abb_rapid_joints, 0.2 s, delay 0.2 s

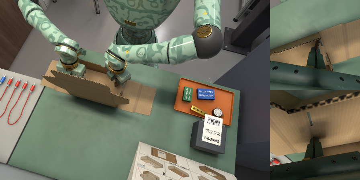R joints 66 36 -77 103 75 -96 91, 519 -145 797, 31 2 -95, -7 100 0, 2. L joints 106 15 -119 101 109 -73 76, 449 50 834, 4 1 -100, 49 87 2, 2. Torso joints 279. Base. Camera 741 188 1591, -34 -6 -94, -33 94 6
T_ROB_R: MoveAbsJ [66.4,35.6,-77.1,103.2,75.4,-96.0,91.3], vmax, fine, tool0;
T_ROB_R: g_MoveTo 2.2;
T_ROB_L: MoveAbsJ [106.2,14.9,-119.3,101.2,109.0,-73.0,76.4], vmax, fine, tool0;
T_ROB_L: g_MoveTo 2.0;
Set_torso [279.0];
Set_base [0.0,0.0,0.0];

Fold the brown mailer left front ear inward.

T_ROB_R: MoveAbsJ [65.6,35.2,-77.3,101.9,74.7,-94.9,90.2], vmax, fine, tool0;
T_ROB_R: g_MoveTo 0.4;
T_ROB_L: MoveAbsJ [103.6,13.5,-116.3,99.3,110.4,-75.3,59.5], vmax, fine, tool0;
T_ROB_L: g_MoveTo 0.0;
Set_base [0.0,-0.1,0.0];
